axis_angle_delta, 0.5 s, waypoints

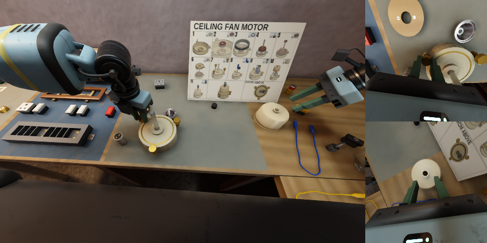R 521 -371 933, 12 49 -86, 97 -24 0, 40. L 455 174 888, 1 0 -100, -26 -97 -1, 24. Base. Camera 203 5 1246, 57 4 -82, 6 -100 0

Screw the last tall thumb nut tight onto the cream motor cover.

right position: 0.0 0.0 -0.1; rotation: -0.59 0.14 0.80 0.2
left position: 0.1 -0.1 0.1; rotation: 0.02 -0.03 -1.00 0.4; gripper: 3.8
base: 0.0 0.0 0.0
